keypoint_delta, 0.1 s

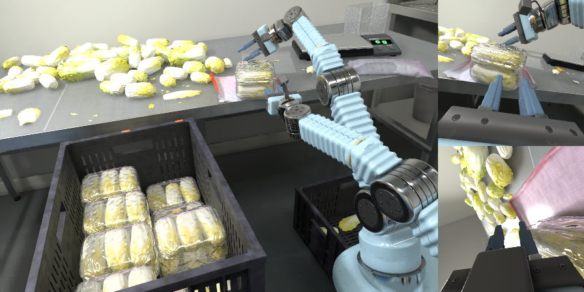R 70 350 1231, -79 53 31, 49 85 -19, 30. L 148 411 997, -16 0 99, 99 0 16, 32. Camera 1284, -4 52 86, 100 7 0

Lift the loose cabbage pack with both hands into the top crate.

R503501502497492499500501498 L500500500
